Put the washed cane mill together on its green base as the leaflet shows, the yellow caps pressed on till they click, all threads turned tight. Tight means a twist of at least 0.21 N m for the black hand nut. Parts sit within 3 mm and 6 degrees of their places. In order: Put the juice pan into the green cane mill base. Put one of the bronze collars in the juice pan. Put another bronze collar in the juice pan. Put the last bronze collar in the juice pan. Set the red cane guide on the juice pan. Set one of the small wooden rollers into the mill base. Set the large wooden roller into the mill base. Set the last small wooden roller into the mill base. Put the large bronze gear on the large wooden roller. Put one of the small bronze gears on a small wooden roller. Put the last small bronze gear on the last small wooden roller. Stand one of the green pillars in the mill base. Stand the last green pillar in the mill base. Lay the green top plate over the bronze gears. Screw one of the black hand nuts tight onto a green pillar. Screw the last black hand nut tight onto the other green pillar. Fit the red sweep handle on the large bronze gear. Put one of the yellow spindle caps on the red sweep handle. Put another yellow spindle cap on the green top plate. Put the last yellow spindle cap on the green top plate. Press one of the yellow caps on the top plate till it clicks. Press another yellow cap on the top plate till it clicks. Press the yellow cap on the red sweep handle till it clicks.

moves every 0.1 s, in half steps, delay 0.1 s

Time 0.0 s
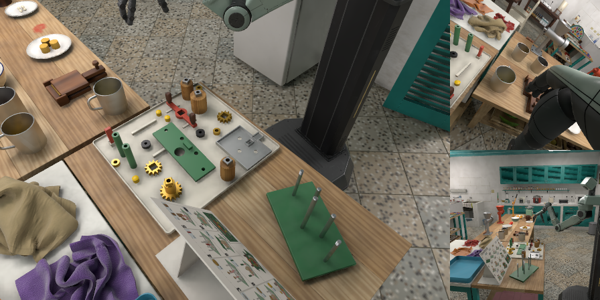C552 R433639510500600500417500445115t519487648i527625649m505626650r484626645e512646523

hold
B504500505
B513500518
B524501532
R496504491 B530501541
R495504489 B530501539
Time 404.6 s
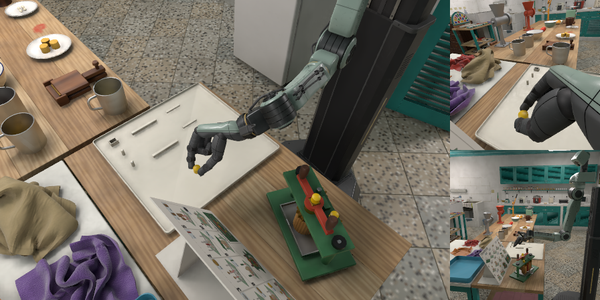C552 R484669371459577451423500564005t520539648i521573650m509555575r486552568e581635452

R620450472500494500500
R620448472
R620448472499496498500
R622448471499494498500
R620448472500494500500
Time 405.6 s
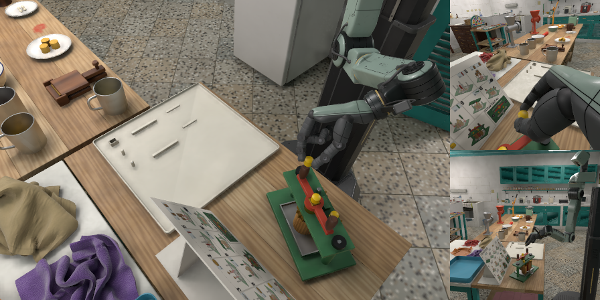C552 R551641357463577447418500557005t520539648i521572650m509555575r486552568e593635451

R549574487500498500500
R520586494
R503578501
R498562501
R500540500
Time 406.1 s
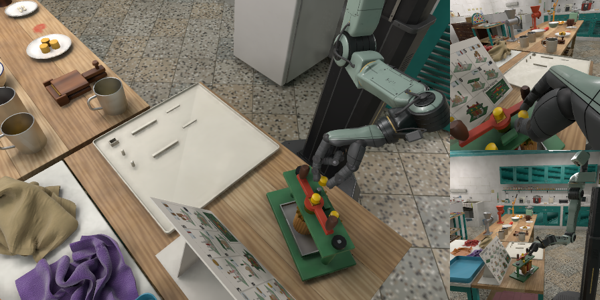C552 R560660355463576447418499557005t520539648i521572650m509555575r486552568e595636453

R500518500
Rt502510498i502489497
Rt502506499i501494498
Rt502504499i501495498m500499501
R500500500t501505499r500499501
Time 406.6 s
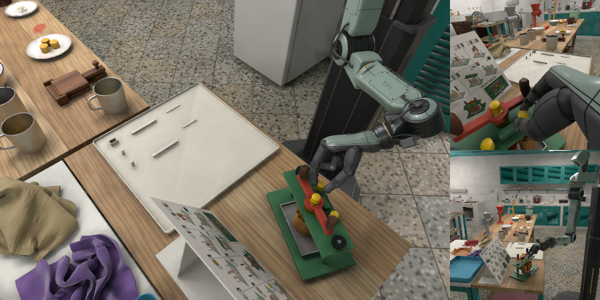C552 R560664355463577447417500556006t521539648i521573650m509555575r486552568e595636454

R499504498m500499502
R499508498i500495499
R499510498
R500510500
R500510500
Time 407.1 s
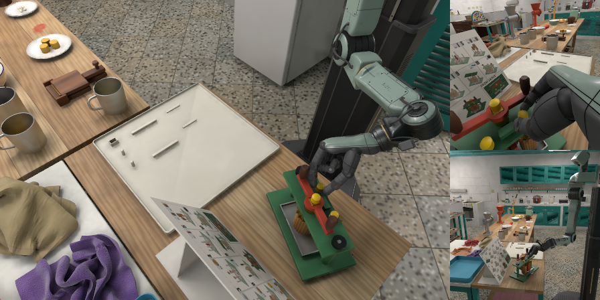C552 R559666354463577447417500556006t521539649i521573650m509553577r486551568e595636454

R500508500
hold
hold
hold
R500504500
R500510500
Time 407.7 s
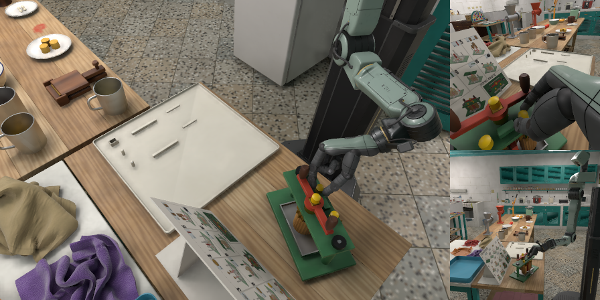C552 R560667354464577447417500556006t521539649i521573650m509553577r486551568e595636454

Ri501493498
Rt499507498i501492498
Rt500506498i501493498m500501499r500500499
Rt500507498i501492498
Rt501506498i501494498
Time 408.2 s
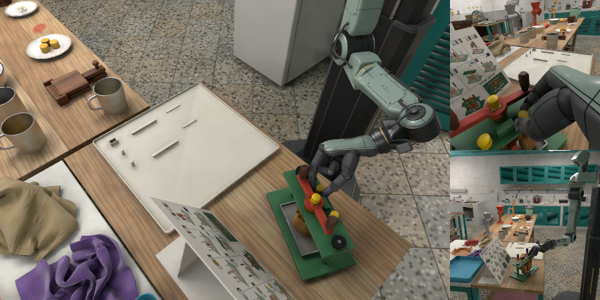C552 R560668354464577447417500556005t520539648i521573650m509553577r486551568e595636455

Rt500502500i500498500m500499500r500500501
R499500498t500499500i500501500m500499501r500500501
hold
Rt500499500i500501500
R499500498t500498500i500501500
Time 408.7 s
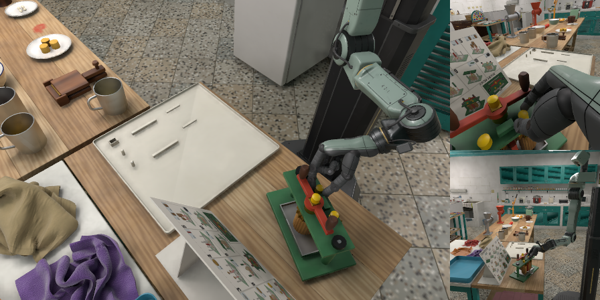C552 R560668354464577447417500556007t520538648i521574650m509553577r486551569e595636455

R499496498t500496500i499503500
R499482498t500495500
R500464500
R500450500t500499501i500501500m500500502r500499504
R500442500i500501500m499500505r500499506
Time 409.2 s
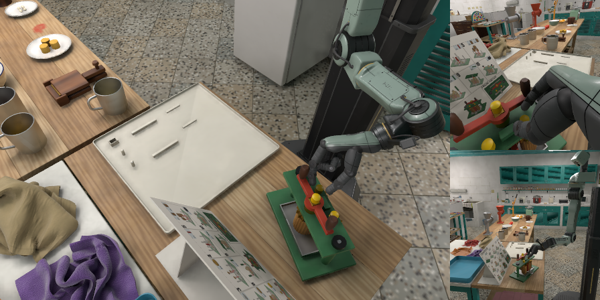C552 R559662354464577447417500556013t520533648i520577650m509553577r486551569e595636454

R500438500t500501500r500499506
R500440500500500500500m500497506r501499506
R499452498m500498505r501498505
R499466498m500499505
R500482500m500500503r500499502
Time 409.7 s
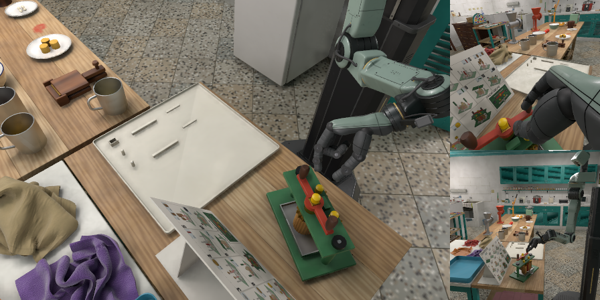C552 R559647354464577447417500556012t520534648i521579650m508551585r487548578e595635450

Rm500501502r500500501
Rm500501502
R500500500
Ri500501500
Rt517506500i500509501m499500507r500500502
Rt546526491i498546496m498513538r500499518
Rt559549473i507575480m496563561r496530556
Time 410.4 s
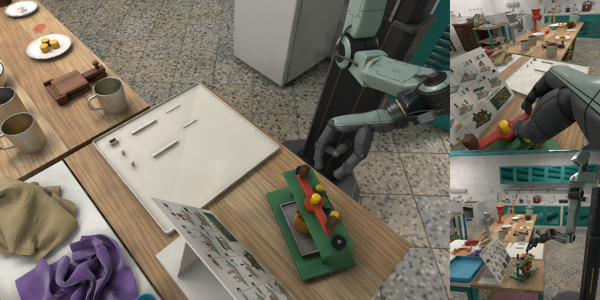C552 R560646354464577447417500556012t523535649i521581650m508552590r487548580e596635449

Rt545566455i509573471m497616536r492591556
Rt506569447i512546474m500617496r491617523
Rt488546464i509518486m501573472r495598481
Rt486520485i505507493m501516489r499537482
Rt498499502i498491509m500492506r500508493
